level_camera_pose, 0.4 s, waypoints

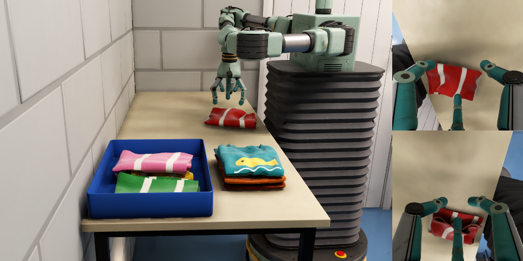R 154 397 1801, 0 100 -1, 91 0 -42, 46, tips 0 -31 147, 27 16 146, -27 16 146. L 129 378 1537, 0 100 0, -90 0 -44, 96, tips 0 57 147, 48 -28 147, -48 -28 147. Base. Camera 506, 0 31 95, 100 -1 0
R539599700500600499591500458046t500500500i500500500m500500500 L532595634500600500410500456096t500500500i500500500m500500500 B500500500

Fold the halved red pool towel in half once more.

R539599700500600499591500458047 L533596634500600500404500472116t500509500i510495500m491495500
